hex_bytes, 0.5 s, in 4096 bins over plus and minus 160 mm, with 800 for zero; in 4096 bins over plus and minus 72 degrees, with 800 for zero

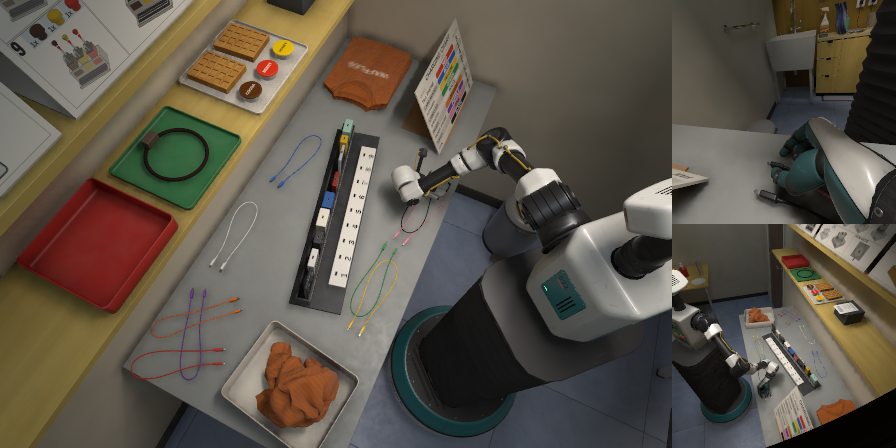R 414 1339 862, 34 71 61, 87 0 -49, 9, tips 16 30 124, 15 64 125, 6 44 74, -10 40 66, -22 39 60. Base. Camera 1352, 2 89 45, 100 -2 0

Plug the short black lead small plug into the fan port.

7FE7D68027EE80B803FFF80284C7FF80C7BF802800800800800800800800800800800800800
